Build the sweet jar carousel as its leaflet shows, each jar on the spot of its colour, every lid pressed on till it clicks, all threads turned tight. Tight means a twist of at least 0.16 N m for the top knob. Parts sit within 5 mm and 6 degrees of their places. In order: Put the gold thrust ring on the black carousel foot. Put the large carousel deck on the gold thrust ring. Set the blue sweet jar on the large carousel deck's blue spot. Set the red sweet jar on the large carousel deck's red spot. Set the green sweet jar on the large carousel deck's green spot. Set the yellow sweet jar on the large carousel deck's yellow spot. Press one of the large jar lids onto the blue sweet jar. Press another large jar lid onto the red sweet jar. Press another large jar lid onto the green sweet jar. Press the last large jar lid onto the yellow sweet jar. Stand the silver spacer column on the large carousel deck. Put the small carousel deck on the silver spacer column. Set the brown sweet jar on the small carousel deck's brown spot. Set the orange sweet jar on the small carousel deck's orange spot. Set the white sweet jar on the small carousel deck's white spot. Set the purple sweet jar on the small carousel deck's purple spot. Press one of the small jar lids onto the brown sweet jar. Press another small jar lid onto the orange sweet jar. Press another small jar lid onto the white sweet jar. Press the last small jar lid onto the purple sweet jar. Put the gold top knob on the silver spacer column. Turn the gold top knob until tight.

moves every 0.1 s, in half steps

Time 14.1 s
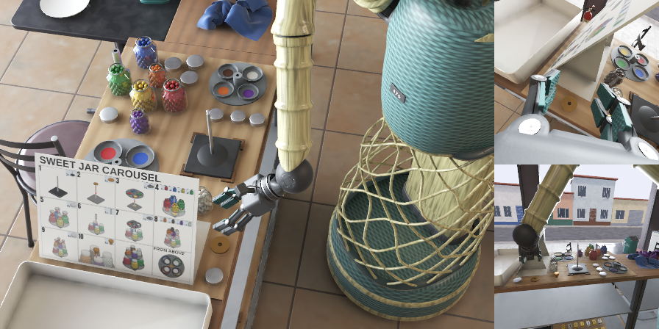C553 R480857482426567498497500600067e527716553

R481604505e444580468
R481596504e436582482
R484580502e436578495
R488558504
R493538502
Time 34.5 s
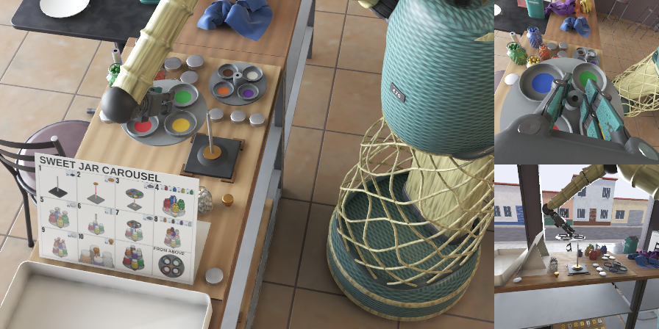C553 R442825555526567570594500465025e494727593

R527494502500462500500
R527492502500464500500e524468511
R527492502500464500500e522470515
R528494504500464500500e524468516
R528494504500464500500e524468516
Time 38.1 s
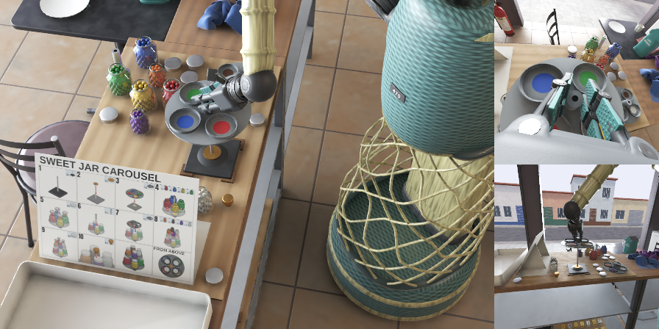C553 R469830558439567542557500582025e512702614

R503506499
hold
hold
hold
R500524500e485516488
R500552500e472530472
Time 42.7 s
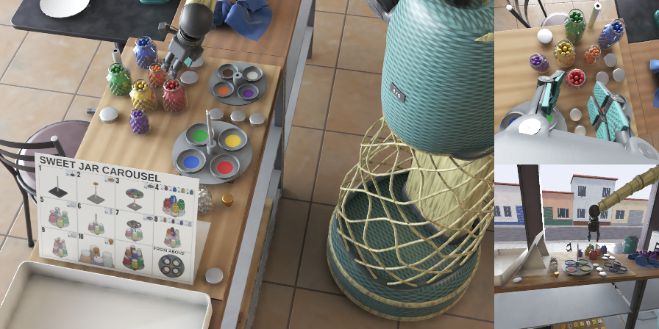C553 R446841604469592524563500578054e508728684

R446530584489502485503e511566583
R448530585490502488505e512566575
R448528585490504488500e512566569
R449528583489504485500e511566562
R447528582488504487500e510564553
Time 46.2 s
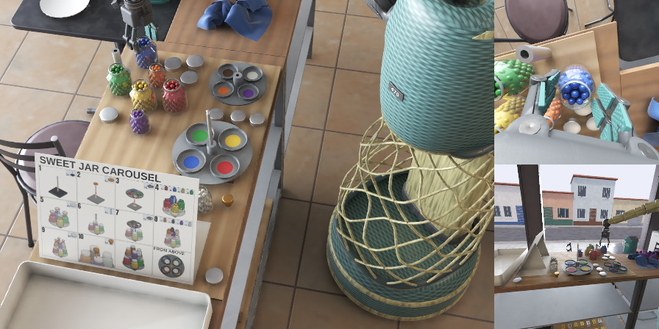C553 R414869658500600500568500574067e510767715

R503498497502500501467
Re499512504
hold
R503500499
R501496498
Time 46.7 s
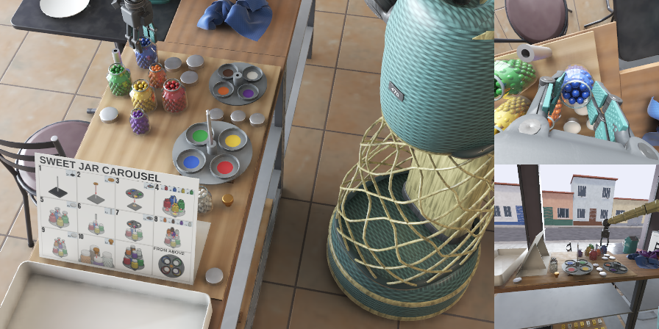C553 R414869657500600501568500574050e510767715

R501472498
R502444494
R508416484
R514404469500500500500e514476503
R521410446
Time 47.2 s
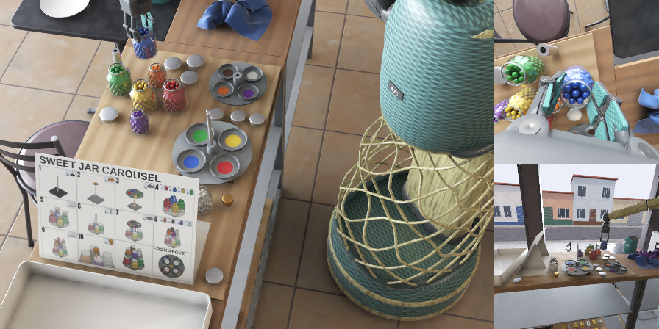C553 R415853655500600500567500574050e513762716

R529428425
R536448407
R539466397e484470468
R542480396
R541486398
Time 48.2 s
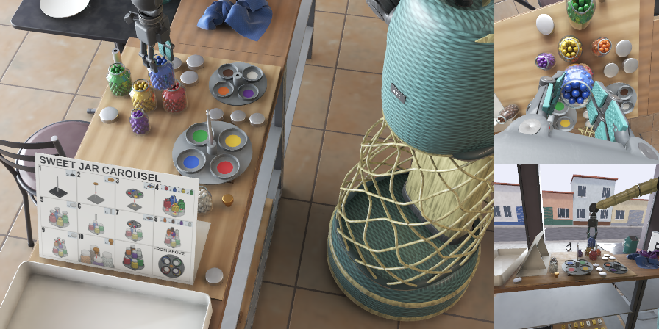C553 R434839603499600501567499574050e504739692

R534496410
R535492402
R539488397e480470430
R542486396e480474428
R539488399e483476427
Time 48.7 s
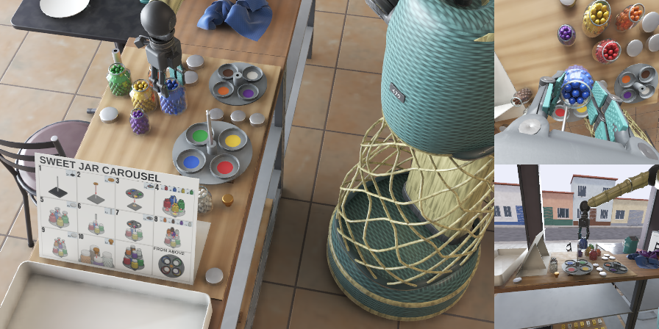C553 R444837578500600501568499574050e499731673

R535494402e483476423
R535502402e481480420
R536520407
R532542416
R522562442
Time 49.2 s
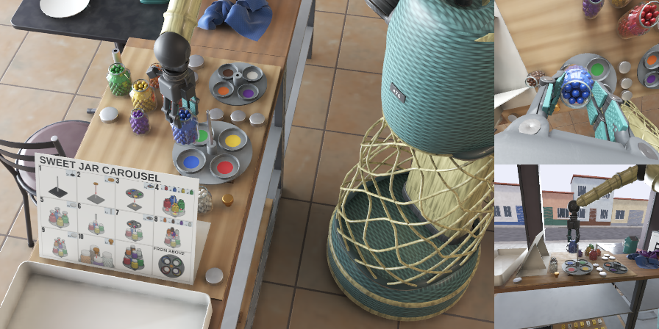C553 R454841553500600501567499574050e493726651

R510568468
R505556487e478526479
R501536496e485522494
R501518498e493510497
R500506500e498502499
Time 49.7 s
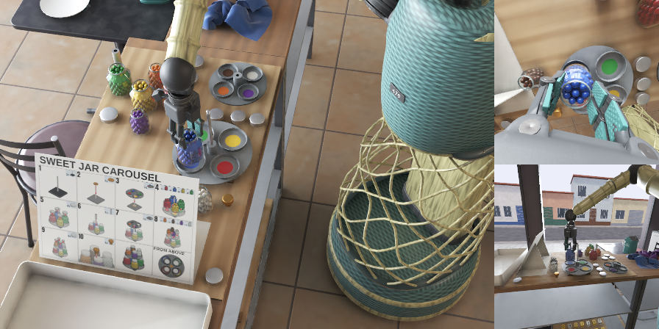C553 R455855548500600500568500574050e489731643

hold
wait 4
R501496498
hold
hold
hold
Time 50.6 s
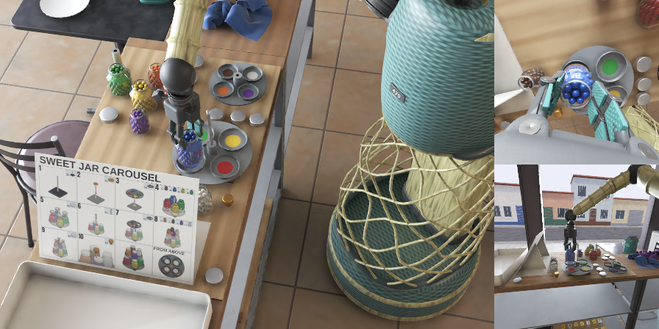C553 R455855548500600500568500574050e489731643

R499510502
R497522501
R497528501
R500524500
R502514501
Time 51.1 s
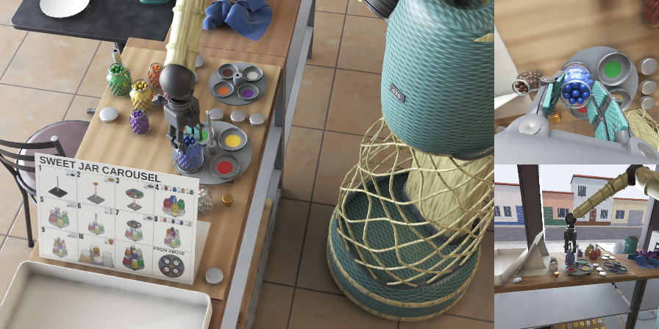C553 R454860549500600500567500574050e487733641

hold
hold
R501498498500500500512
hold
hold
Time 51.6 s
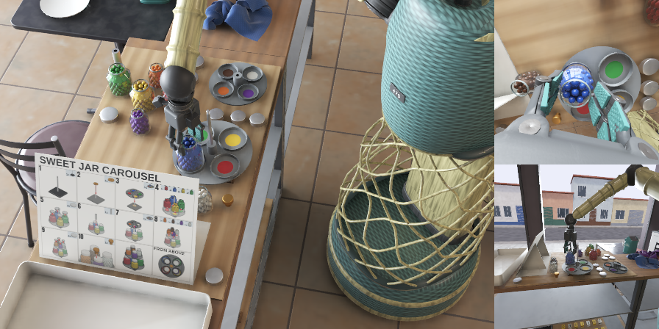C553 R454861549500600500567500574062e487733641

R502500501
R501496503
R498476506
R493458512
R478458536e513496550
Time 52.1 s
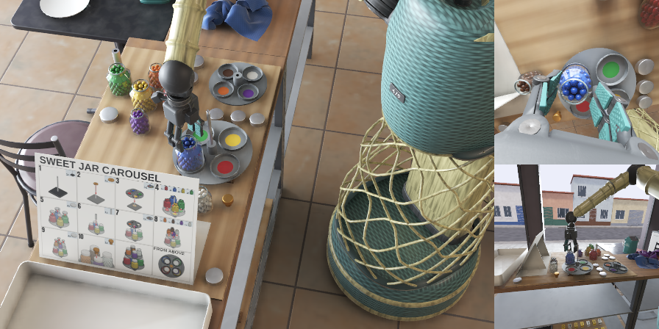C553 R454856550500600500568500574062e488731644

R460472564e510508568
R450492581e508518574
R451506584500500500503
R458512587
R465512587
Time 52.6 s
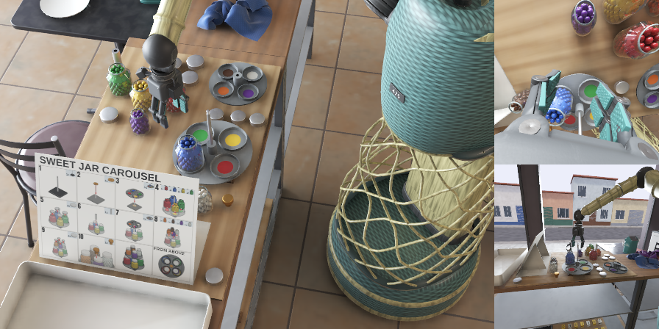C553 R442854570500600500567500574065e491736663

R475514593e514524574
R484514597e521526581
R493512596e527524581
R501512592
R505510583
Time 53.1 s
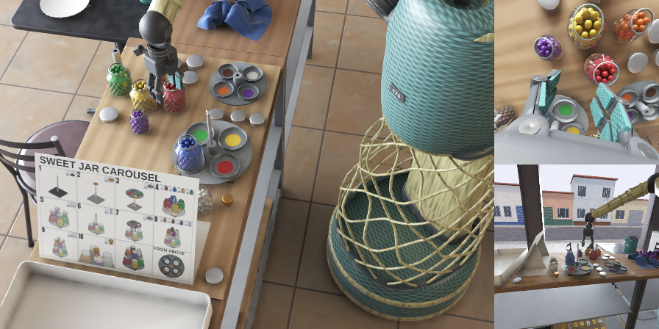C553 R438858596500600499567501574065e497742684

R507508571
R503506553
R502504533
R502500516e506510517
R502498505e503508510
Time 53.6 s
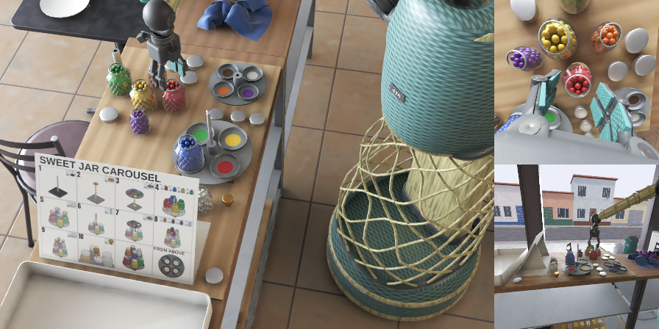C553 R439860609500600500567500574065e503746695

Re499502502
R500500500
hold
hold
hold
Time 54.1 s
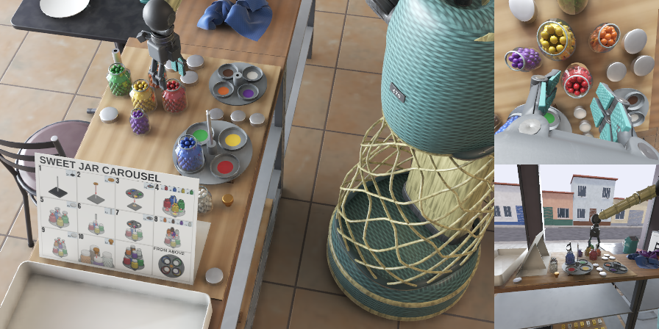C553 R438860610500600500568500574065e502747696

R505518498
R508536497
R506540496
R501532498
R500518500
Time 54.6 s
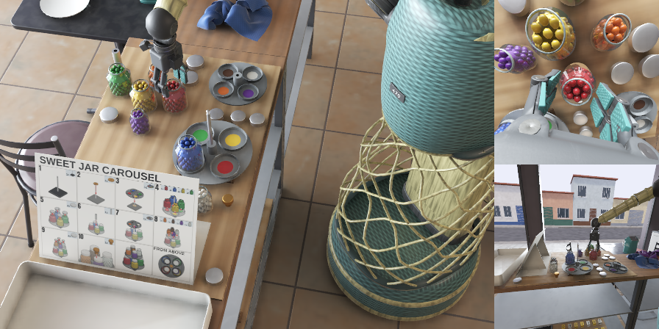C553 R439868609500600500567500574065e500748693

hold
R503498499
R503498499500500500469
hold
hold
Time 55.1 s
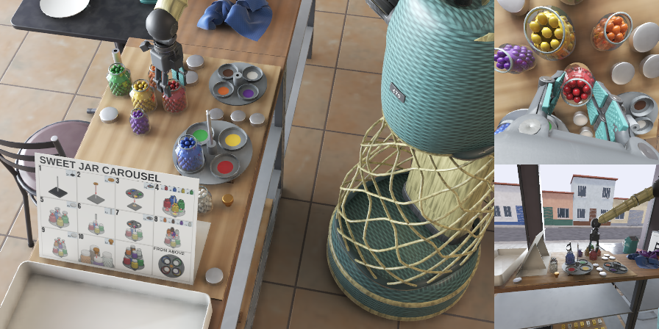C553 R439868609500600500567500574049e500748693

hold
R501494498
R501472498
R501444498e520488516
R503414499
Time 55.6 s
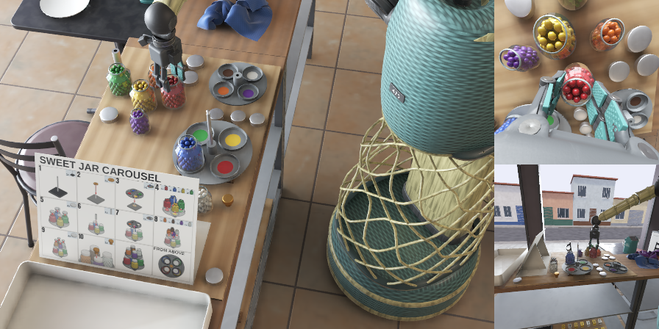C553 R439861609500600500568500574049e502747695

R503396499
R505390493e531468514
R511394487
R522400476
R535406464
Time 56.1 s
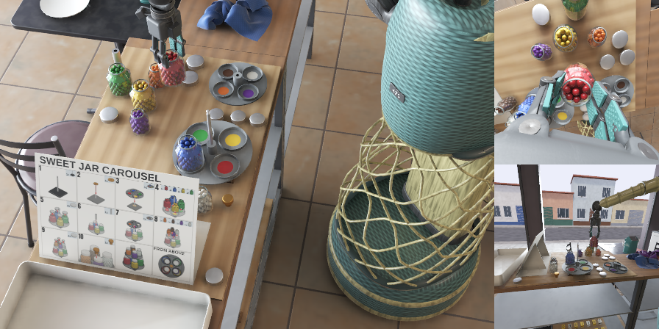C553 R443833606500600500567500574049e510738698

R552422449e518462487
R562436438
R567452431
R567462425
R567466421e501460453
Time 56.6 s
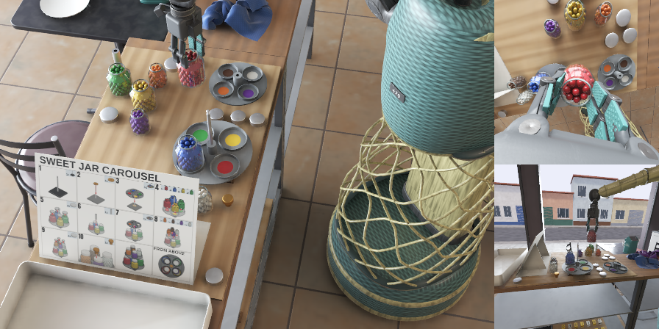C553 R459819589499600501568500574049e514726691

R563466415
R555466412
R548466409
R543466405498500499500e493462429
R537470403
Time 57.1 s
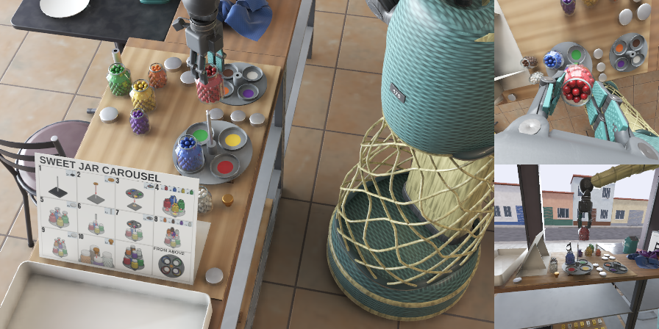C553 R473811565500600501568500574049e513714673

R532482401
R529500402
R526532416
R521566435e468508428
R510592463
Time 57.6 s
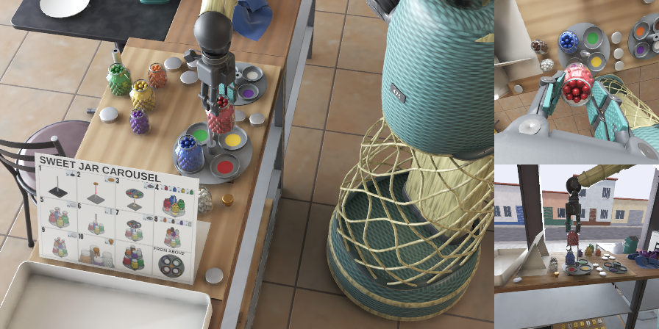C553 R479819544500600501568500574049e509709650

R502602484
R501604496
R503602499e462532464
R503594499
R500584500
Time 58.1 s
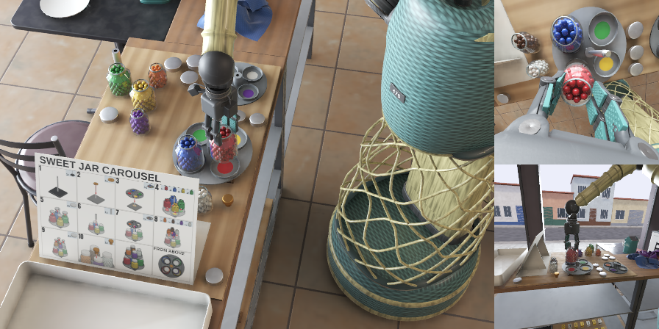C553 R479846543500600500568500574049e499716639

R500560500
R502536501
R502518501
R502508501
R501502498
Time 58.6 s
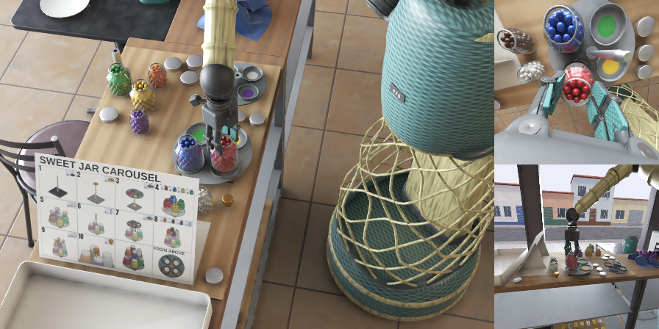C553 R479854543500600500567500574049e496719634

hold
hold
hold
R502512501
R501526503
R501532503
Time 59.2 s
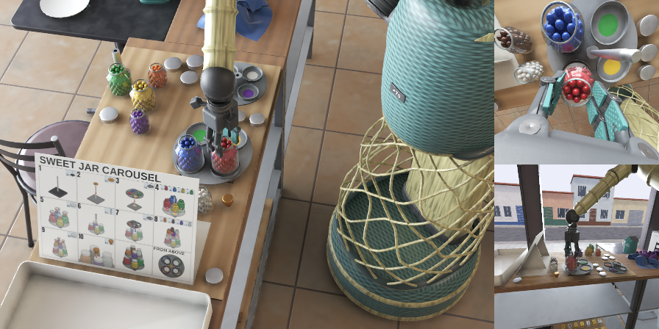C553 R479857543500600500567500574049e495720632

R500526500
R502512501
R502502501
hold
hold
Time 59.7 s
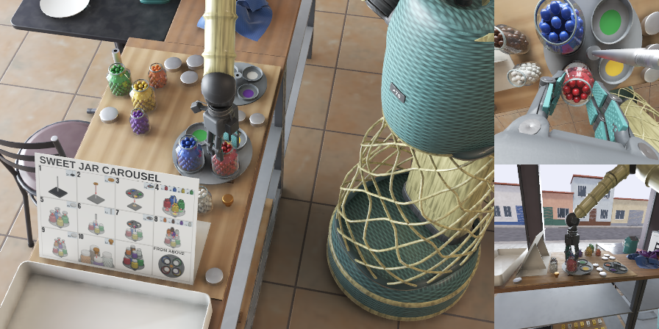C553 R479861543500600500567500574050e494721630

R500502500500500500512
hold
hold
hold
R500494500e496504509
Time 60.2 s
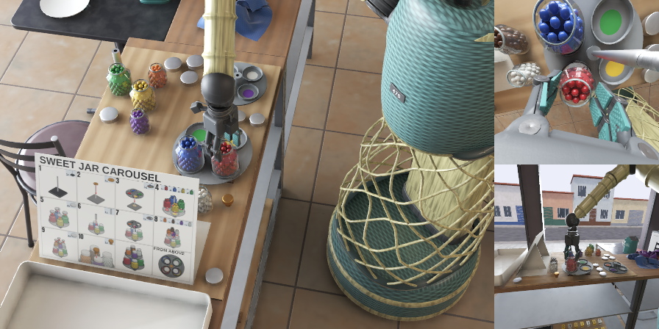C553 R479861543500600500567500574062e494721630

R499470504
R491446512
R476436536
R460444560
R446472580e509514593
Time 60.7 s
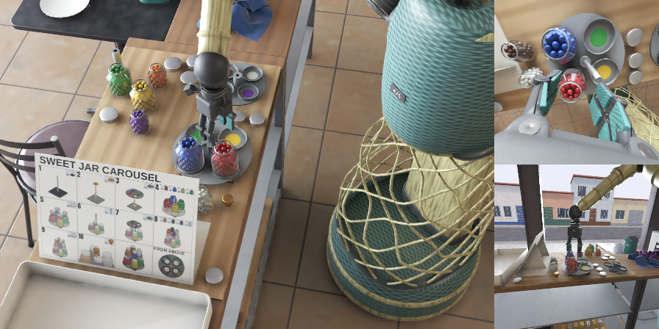C553 R474849550500600500567501574062e498719644

R437498587e501528588
R436512589e499532581
R437514587502500501503e502532574
R434512588502500501500
R432512588
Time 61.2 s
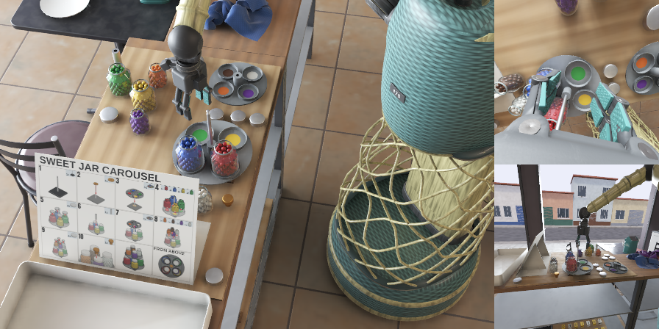C553 R457850574500600500567500574065e498727667

R427514584
R426514581e501536554
R425512578e498540549
R421512577e498536540
R418514574e495534530
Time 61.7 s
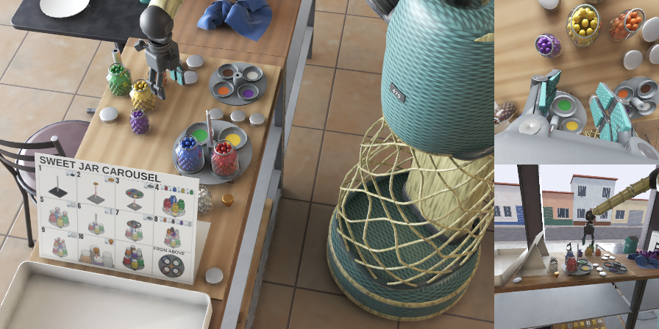C553 R437854596501600499567500574065e499737681

R416514568e491534522
R415512566e488534515
R413512565e486532508
R411512564e484532502
R412510563e483532500
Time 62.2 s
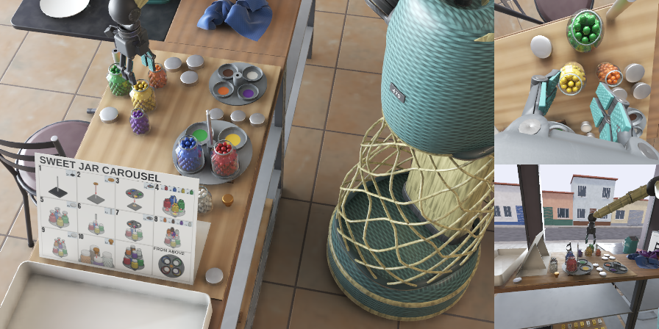C553 R414857615501600500567500574065e495747685

R418510557e481530495
R429510550e482526491
R448506536e486518491
R466502521e490514494
R481500510
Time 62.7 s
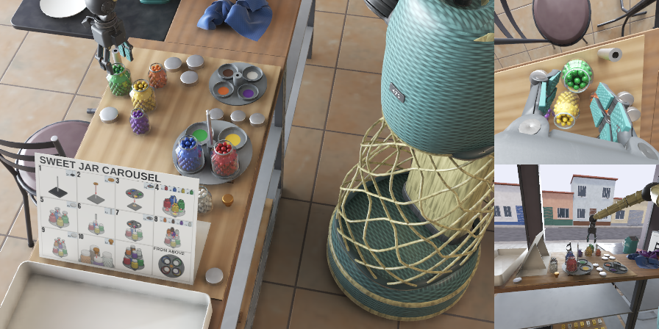C553 R397860627501600500567500574065e491754684

R492500503
hold
hold
hold
hold
R501516498
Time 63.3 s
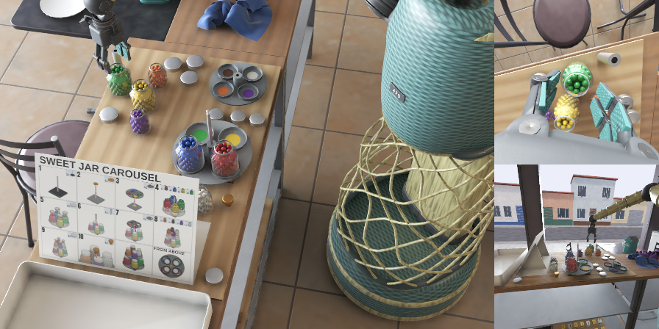C553 R396860627500600500567500574065e491754684

R501532498
R501538498
R501530498
R503516499
hold
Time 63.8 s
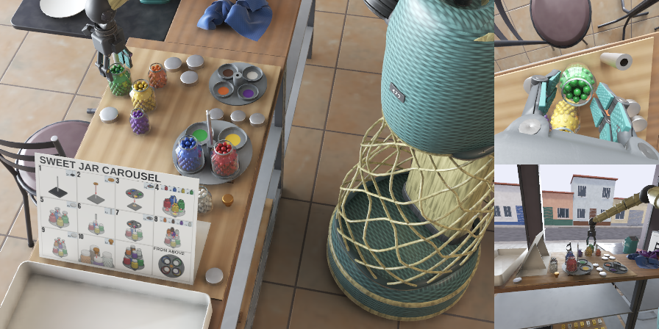C553 R396868627500600500567500574065e489757682

hold
R502498501500500500469
hold
hold
hold
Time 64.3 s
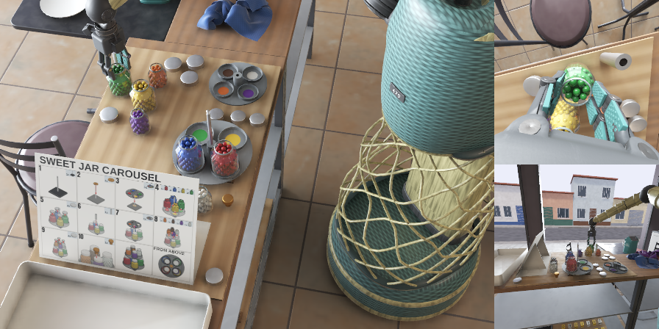C553 R396868627500600500567500574049e489757682

R501494498
R501470498
R501440498
R507410494e521468512
R512394490e527462514
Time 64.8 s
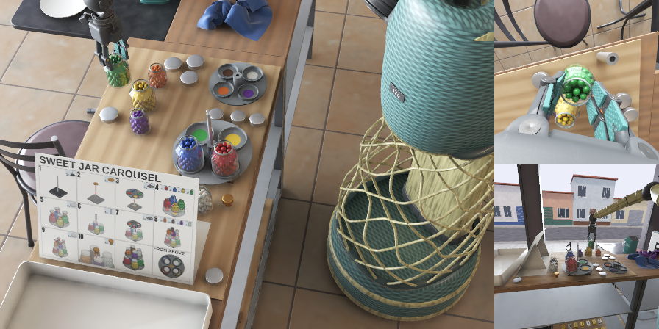C553 R396854627500600500567500574049e492753684

R526394476e530456511
R545410461e529456509
R564438445e526460506
R577464433
R584488427
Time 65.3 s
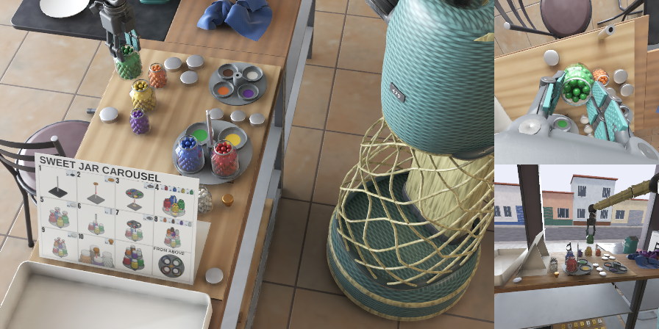C553 R411838614499600500567500574049e499741686

R584500425
R584508427e507478488
R585510428e505480487
R585510428e503476480
R584506427e504472474
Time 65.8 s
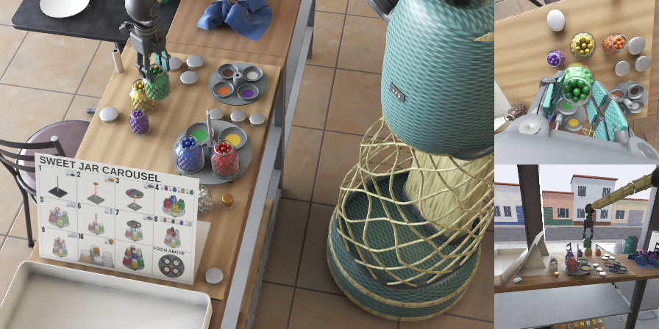C553 R433841595500600500568500574049e501734682

R585506428e501472468
R585508428e501472464
R584510427e499472457
R580514430e494476453
R568530440e487486454
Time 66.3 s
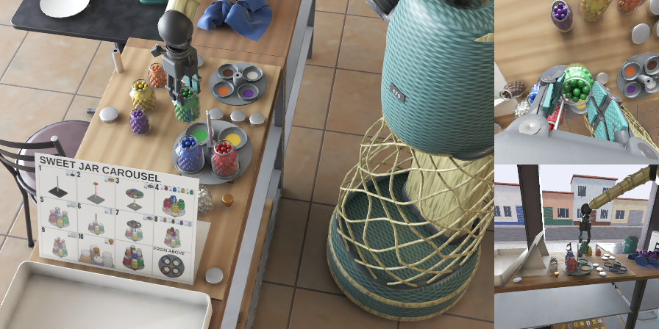C553 R455844576500600500567500574049e501726671

R551544455
R530546477
R512534492
R505520498
R503508499
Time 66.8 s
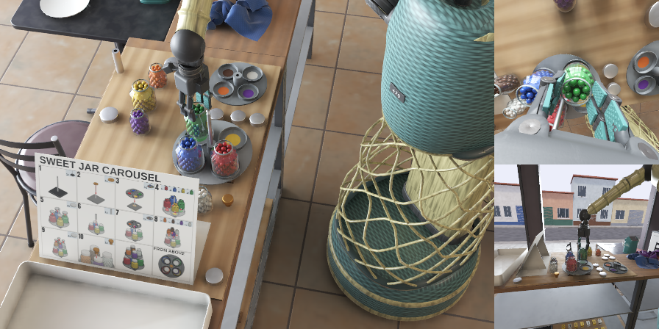C553 R460854572500600500567500574049e498726663

hold
hold
hold
R500514500
R500528500
R500532500
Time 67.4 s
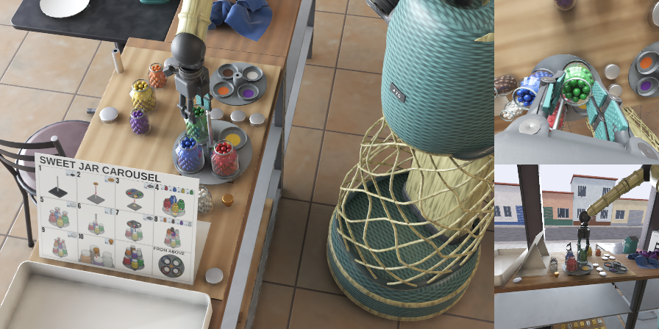C553 R460857572500600500567500574049e496727662

R501526498
R503512499
R503502499
hold
hold
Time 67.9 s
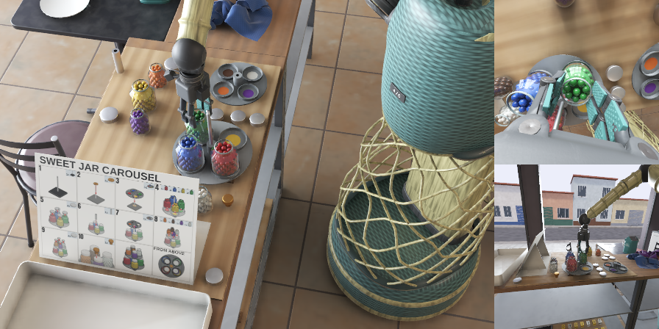C553 R460860572500600500567500574049e495728660

R502504501500500500513
hold
hold
hold
R500494500
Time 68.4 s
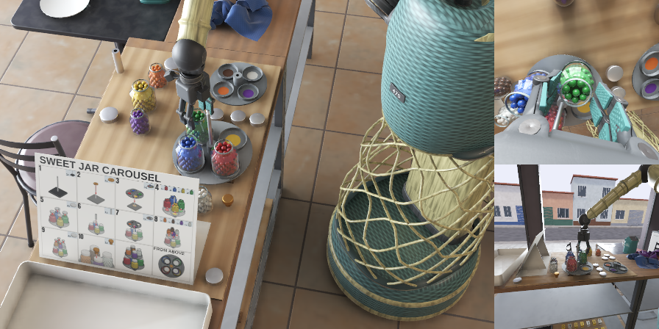C553 R460861572500600500567500574062e495728660

R494474504e507500520
R485454511
R462458533
R439476552
R424498563e500532549
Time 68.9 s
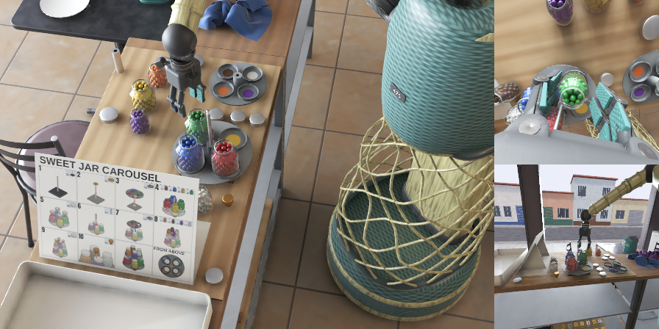C553 R453853579500600500567500574062e498729669

R419512565500500500503e494538545
R420518568e493538536
R421514566e493534529
R424514565e492534527
R424514565e492532521
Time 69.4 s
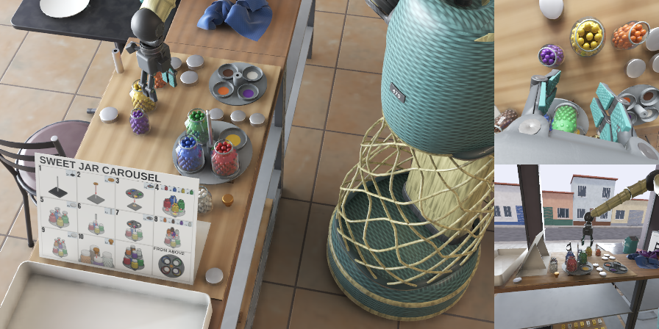C553 R431856597501600499567500574065e496740679

R428516558e492530516
R440512550e491526512
R456508537e493518506
R472504523e497510503
R488502510e497504501
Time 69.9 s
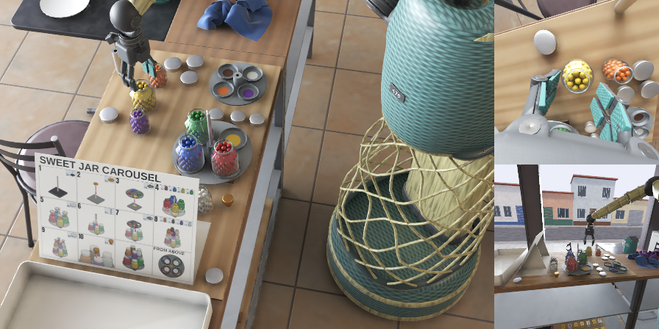C553 R416860609501600499567500574065e494746682

R495498502
hold
hold
hold
hold
R500518500
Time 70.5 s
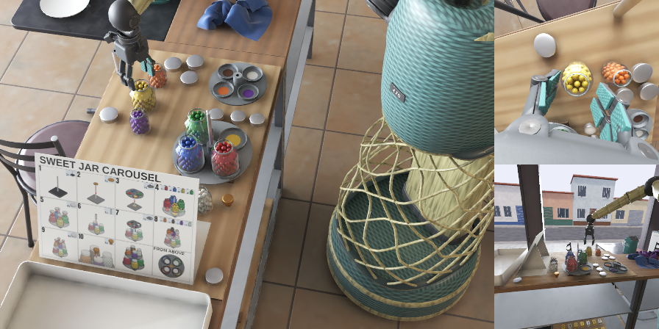C553 R416860609500600500567500574065e494746682

R500536500
R501540498
R501532498
R503516499
hold
